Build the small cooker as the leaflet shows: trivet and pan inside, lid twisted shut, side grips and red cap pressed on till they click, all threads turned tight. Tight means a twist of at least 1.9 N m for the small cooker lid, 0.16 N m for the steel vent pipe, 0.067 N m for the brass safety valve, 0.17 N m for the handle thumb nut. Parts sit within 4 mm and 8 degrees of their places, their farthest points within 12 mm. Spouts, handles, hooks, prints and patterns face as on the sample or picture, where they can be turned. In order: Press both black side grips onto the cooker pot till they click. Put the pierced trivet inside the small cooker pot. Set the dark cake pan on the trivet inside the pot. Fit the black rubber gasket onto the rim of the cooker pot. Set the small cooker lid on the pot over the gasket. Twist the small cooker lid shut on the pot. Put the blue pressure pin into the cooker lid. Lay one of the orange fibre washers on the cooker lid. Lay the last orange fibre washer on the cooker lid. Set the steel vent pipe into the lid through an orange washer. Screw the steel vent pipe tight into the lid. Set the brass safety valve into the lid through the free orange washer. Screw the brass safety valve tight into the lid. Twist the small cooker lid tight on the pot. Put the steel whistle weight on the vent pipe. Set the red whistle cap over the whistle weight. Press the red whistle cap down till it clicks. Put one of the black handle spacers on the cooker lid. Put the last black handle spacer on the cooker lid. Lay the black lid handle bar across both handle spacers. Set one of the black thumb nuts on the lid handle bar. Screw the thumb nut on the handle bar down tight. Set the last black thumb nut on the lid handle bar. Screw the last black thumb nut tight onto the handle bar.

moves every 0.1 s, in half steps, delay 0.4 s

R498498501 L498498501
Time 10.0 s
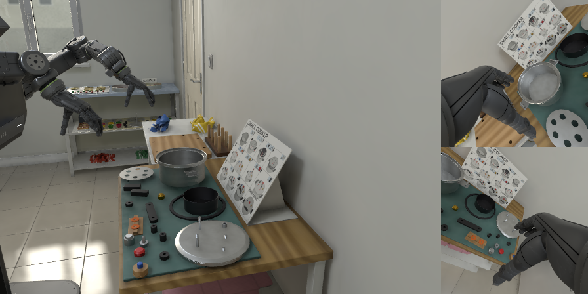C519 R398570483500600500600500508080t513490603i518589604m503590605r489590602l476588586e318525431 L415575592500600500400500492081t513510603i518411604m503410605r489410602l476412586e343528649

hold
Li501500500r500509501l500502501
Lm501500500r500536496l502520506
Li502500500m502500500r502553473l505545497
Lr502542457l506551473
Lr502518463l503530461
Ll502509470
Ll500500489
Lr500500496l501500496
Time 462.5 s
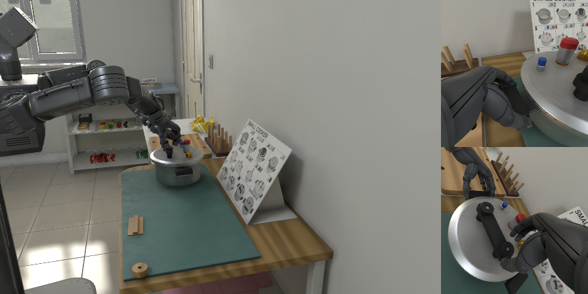C519 R444612578499600498553502584041t512512604i520566605m505566605r492534553l482533548e417543488 L441632621517577438404500474060t513497604i518424605m503424605r489424602l477423591e353554655

R498508500505356503500t500505500i500495500m500495500e517562596 Lt500495500
R500510498503360503500i500495500e511532620 Lm500502500
R500504498504398501500i500495500m500495500e506506600
R500500500502442500500t500504500i500495500m500495500
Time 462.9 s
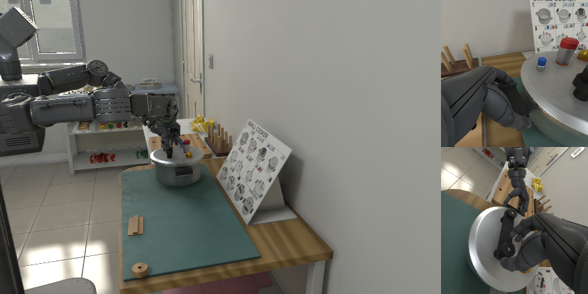C519 R443612578500600497485503599035t513516604i520564605m505563605r492534555l482533550e420559490 L441632621517577438404500473060t513497604i518424605m503424605r489424602l477423591e353554655

Rt500504500i500495500m500495500
R499498498t500499500i500495500m500495500
Rt500499500i500498500m500497500 Lm500502500
Rt501511497i500495498m500496498r500500499l500500499 Lm500502501
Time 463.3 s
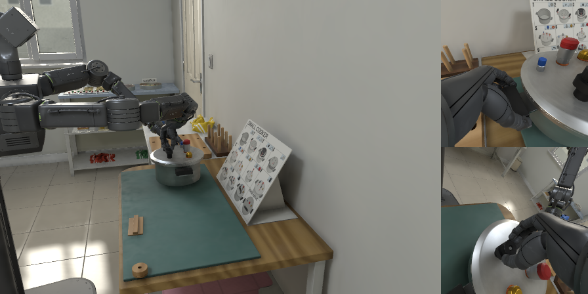C519 R444614578499600500422500563025t513520605i520557605m505557605r492534555l482533550e422562505 L441633621517577438404500474060t513498604i518424605m503424605r489424602l477423591e353554655

R499500498500510500500t502522494i499490497m500491496r500500497l501500498
R499500498500532500500t503529489i498486495m500488494
R496498499500552500500t503527490r500500498l501500498
R496498499500564498500t504527490i498485495m499487494r500500498l500500498e497488442
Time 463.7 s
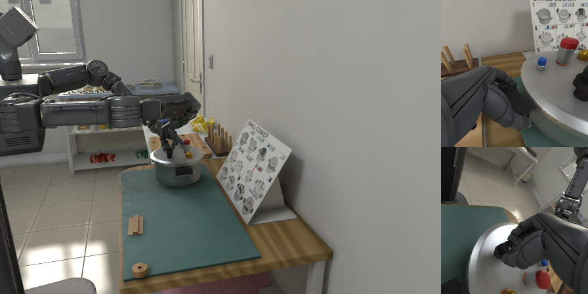C519 R444613578500600500420500560021t513520604i520555606m505554605r492534555l482533550e422562506 L441632621517577438404500474060t513497604i518424605m503424605r489424602l477423591e353554655

R496498499500566500500m499486494r500500498l500500498
R496498499502568500500r500500498l500500498e495476452 Lm500502499
R496498499502568500500 Lt500494501
R496498499502568500500t507528489r500500498l500501498
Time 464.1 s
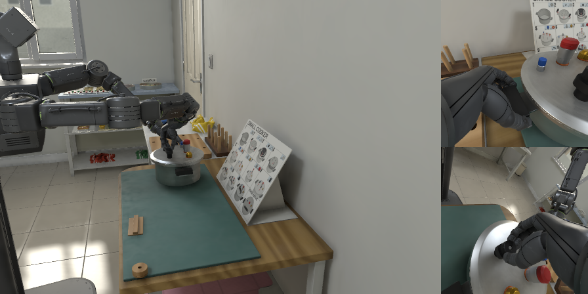C519 R444614578500600499433500574018t511523604i520554605m506554605r492534553l483533548e422561499 L441632621517577438404500473060t513497604i518424605m503424606r489424602l477423591e353554655

R496498499500568500500
R496498499500570500500
R496498499500570500500t509528489r500501498l500501499e489444487
R497498497500568498500
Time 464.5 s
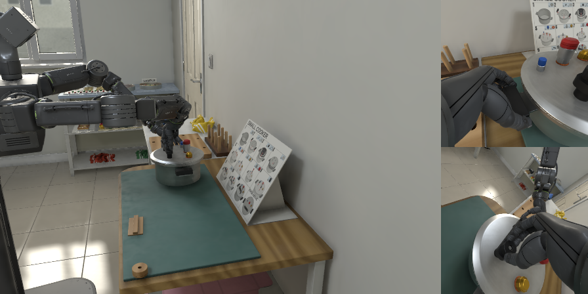C519 R444614578500600500467500594018t510523604i521553605m505554605r492534550l482533546e420556491 L441632621517577438404500473060t513497605i518424605m503424605r489424602l477423591e353554655

R499498498502560500500e489446504 Lt500494500
R498498500502548500500e492466506
R498498500500536500500t512528489i496486495r499501499l500501499
R498500500500494500500 Lm500502500
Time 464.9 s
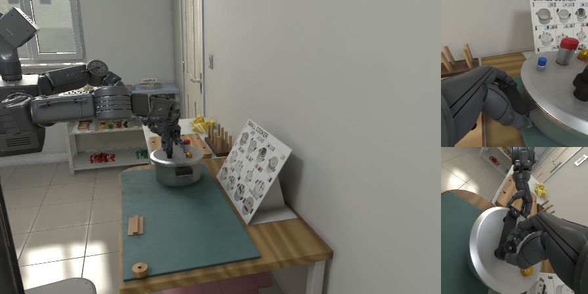C519 R444614578500600500511500599018t509523604i521553605m506554605r492535548l482534544e418548488 L441632621517577438404500474060t513497605i518424605m503424605r489424602l477423591e353554655

hold
Rt514528489r500501500
hold
hold
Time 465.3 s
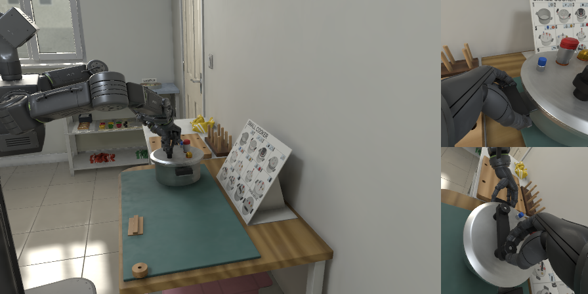C519 R444614578500600500532500595018t508523604i521553605m506554605r492535547l482535543e417544488 L441632621517577438404500474060t513497605i518424605m503424605r489424602l477423591e353554655

R497498497500508500500 Lt500495500
R497498497500516500500
R496498499500520500500
R498498500500522500500t513528488e499492504
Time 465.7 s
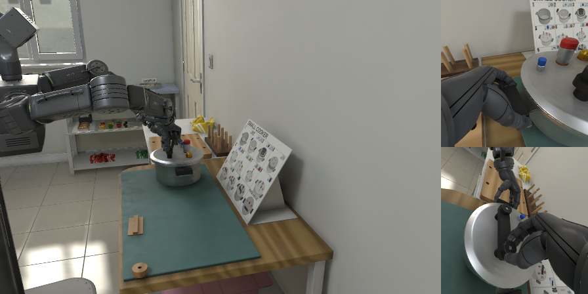C519 R444614578499600500523500597018t510523604i520553605m505554605r491536547l482535543e418546487 L441632621517577438404500474060t513497605i518424605m503424605r489424602l477423591e353554655

hold
hold
hold
Rt514528488i497485494
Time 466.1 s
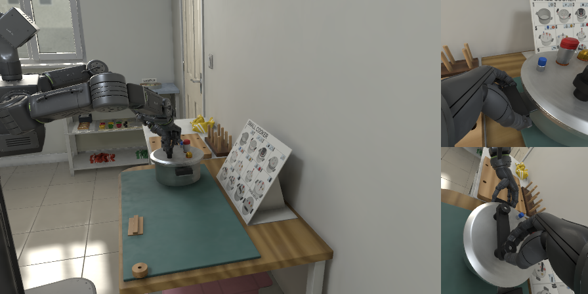C519 R444614578499600500532500595018t510523604i520553605m505554605r492536547l482535543e417544488 L441632621517577438404500474060t513497604i518424605m503424605r489424602l477423591e353554655

hold
hold
Rt508515496i499492498m499493497 Lt501495500
Rt499500500i501500500m500499500
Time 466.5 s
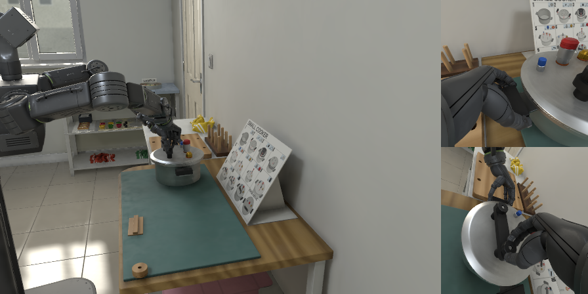C519 R444614578499600501535500594018t510523604i520554605m505554605r492536547l482535543e417544488 L441632621517577438404500474060t513497604i518424605m503424605r489424602l477423591e353554655

Rt500499500i500501500m500501500 Lm501502500
Rt500499500i500501500m500502500
Rt501499500i499502500m500502500
Rt501498500i500502500m500502500
Rt502493500i500508500m500507500r500499503l500499503 Li500503501
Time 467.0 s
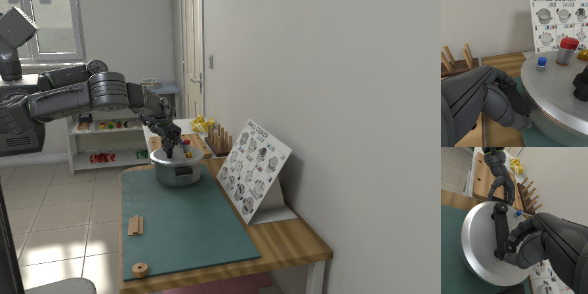C519 R444614578499600501535500594021t509521604i520555606m505555606r492536547l482535543e417544488 L441632621517577438404500474060t513497604i518424605m503424605r489424602l477423591e353554655

Rt502494500i500507500m500506500
Rt502497500r500498506l501498505 Lm500502501
Rr500500503l500500503
Rr500500503l500500502 Lm499502500
Rl500500501 Lt500495501
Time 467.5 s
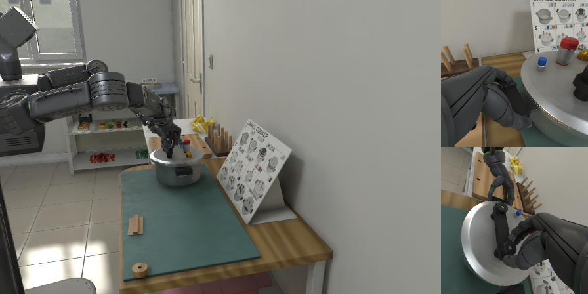C519 R444614578499600501535500594032t511516604i520561606m505561605r492535549l482535544e417544488 L441632621517577438404500474060t513497604i518424606m504424605r489424602l477423591e353554655

Ri500499500r500500502l500500501 Lt500494501i500503500
hold
Lt500494500i500503499
Rr500499501l501500501
R496496499 Lt500499500i500499500m500498500r500496500l500496498
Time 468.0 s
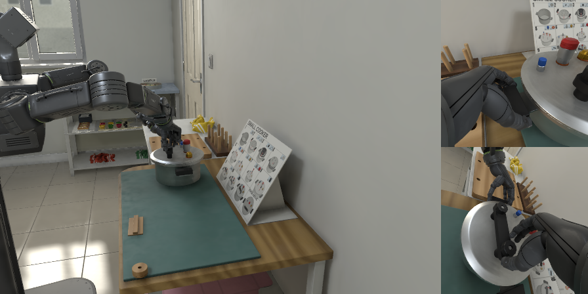C519 R444614578499600501535500594035t512515604i520563606m505563606r492535554l481534549e417544488 L441632621517577438404500474060t513497605i518424606m503424606r489424602l477423591e353554655

R496482499 Lt500504500i500493501m500492500r500491500l499493497
R497464497500502500500t500498500i500503500m500502500l500499500 Li500492501m501490500
R492444490500506500500t500493500i500508500m500508500 Lt501503501m500494500
R486432480500514498500t500489500i500512500m500512500l500499500 Lt500505500
R478434464500524498500
R470442452498532500500e475474449 Lt500503499
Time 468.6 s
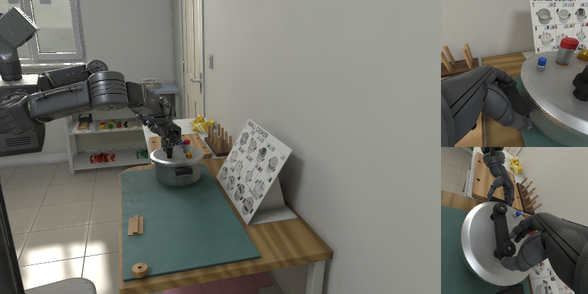C519 R444610577499600500536500593038t512514604i520565606m505565606r492534555l482533550e417543487 L441632621517577438404500474072t513501605i518416606m503416606r489415602l476416588e353554655

R464450442498538500500e474482445
R463456440500540500500e472484444
R467460441500540500500 Lt500501500
R469464448500536500500 L498498500
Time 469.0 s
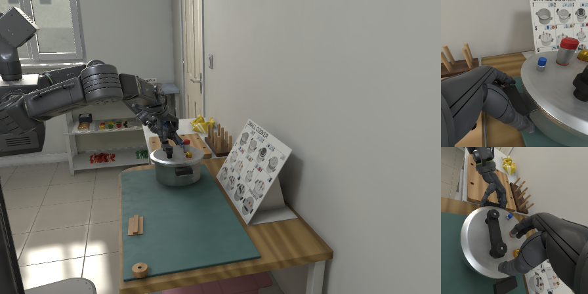C519 R441601573500600501546499589058t512504604i520575606m505575606r492534555l482533550e413537481 L441632621517577438404500474077t513505605i518416606m503415606r489415602l476416588e353554655

R473470459498528500500 L494488507
R480478471498520500500 L492476517
R488488483498512500500 L486460525e490460500
L481448528e480454506
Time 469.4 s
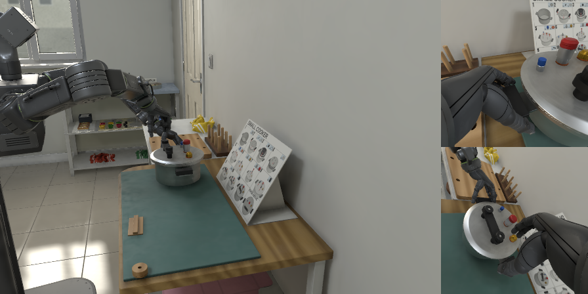C519 R436594563500600501565499576059t512504604i520575606m505576606r492534555l482533550e408535471 L441632621517577438404500474078t513506604i518416606m503415606r489415602l476416588e353554655

R495498497 L470430522e464444514
L460414513e450436519
L454408506e444436520
L453412499e445442516
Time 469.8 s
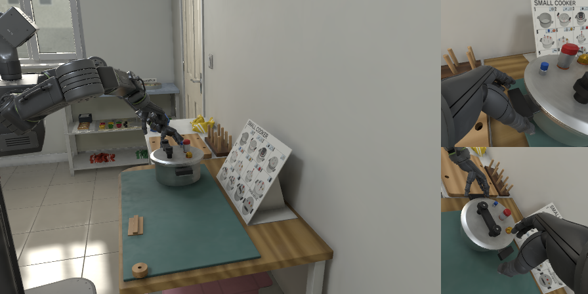C519 R433591559501600500572499570059t512504604i520575606m505576606r492534555l482533550e406534468 L439626625517577438404500473078t513506604i518416606m503415606r489415602l476416588e351548656

L462430497e455454510
L472448498e466468506
L484468500
hold
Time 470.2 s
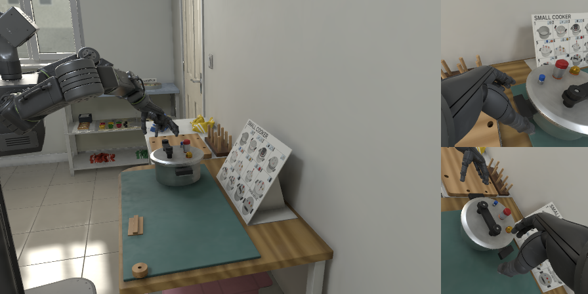C519 R433591559501600500572500570059t512504604i520575606m505576606r492534555l482533550e406534468 L433613626518577438404500473078t513506604i518416606m503415606r489415602l476416588e342538660

hold
L496498499
hold
hold
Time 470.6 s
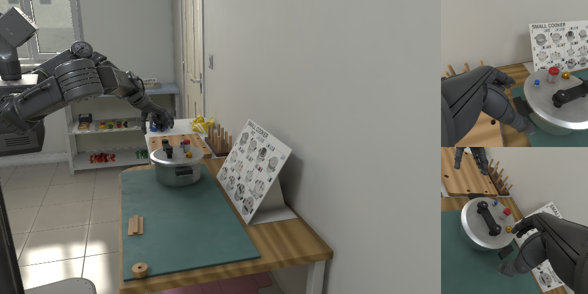C519 R433591559501600500572500570059t512504604i520575606m505576606r492534555l482533550e406534468 L429606626517577438404500473078t513506604i518416606m503415606r489415602l476416588e337533660

hold
hold
hold
hold
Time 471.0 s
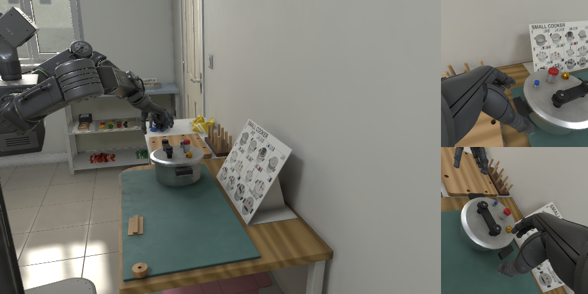C519 R433591559501600500572500570059t512504604i520575606m505576606r492534555l482533550e406534468 L429606626517577438404500474078t513506604i518416606m503415606r489415602l476416588e337533660

hold
hold
hold
hold
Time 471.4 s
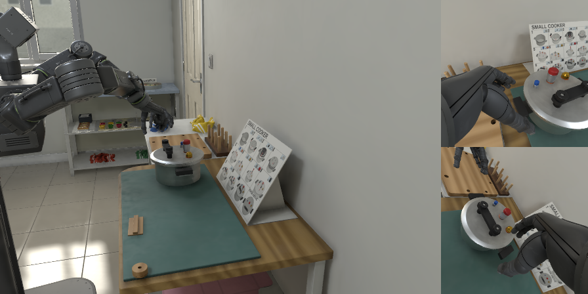C519 R433591559501600500572500570059t512504604i520575606m505576606r492534555l482533550e406534468 L429606626517577438404500474078t513506604i518416606m503415606r489415602l476416588e337533660

done
